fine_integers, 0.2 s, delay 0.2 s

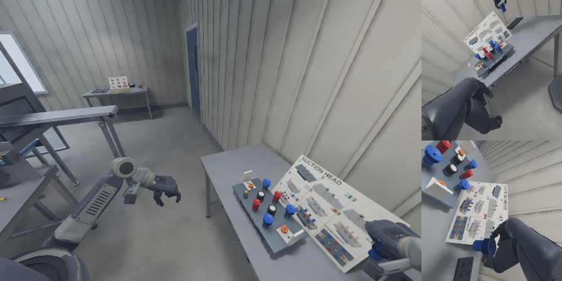R 414 -418 281, 9 -50 -86, 98 18 0, 23, tips 15 20 124, 15 72 125, 7 44 72, -10 40 64, -22 39 58. L 419 274 242, 0 0 -100, -50 86 0, 29, tips 15 -16 124, 15 -77 125, 6 -44 74, -10 -40 66, -21 -39 60. Base. Camera 119 22 765, 82 21 -54, 25 -97 0
41368,-41753,28140,17317,20704,-4727,2295,1520,2006,12403,1523,7218,12528,653,4384,7215,-977,4013,6390,-2163,3923,5787,41850,27401,24155,8163,-30320,50,2921,1525,-1612,12400,1521,-7689,12526,640,-4377,7411,-963,-4018,6624,-2084,-3881,5985,0,0,0

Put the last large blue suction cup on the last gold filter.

46460,-33329,26322,16987,20889,-4587,2038,1512,2190,12374,1545,6955,12467,649,4388,7211,-981,4021,6376,-2124,3921,5849,41838,27452,24152,8163,-30324,65,2932,1532,-1615,12401,1544,-7768,12512,637,-4305,7368,-966,-4019,6630,-2058,-3883,5994,-23,-14,-1
